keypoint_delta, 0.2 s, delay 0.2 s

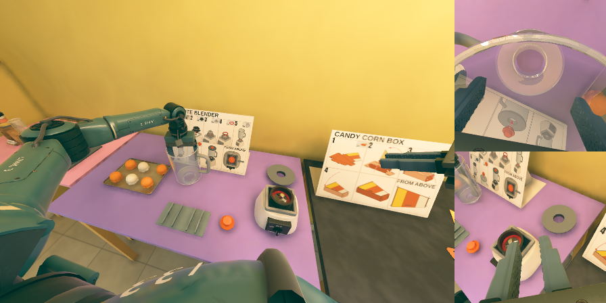R 357 228 240, -45 59 67, 83 -1 57, 21. L -189 449 500, -1 100 -1, -100 -1 -3, 93. Base. Head 15 40. Camera 606, 0 64 77, 100 0 0

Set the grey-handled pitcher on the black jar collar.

L500494500483500499517500501 B500500500
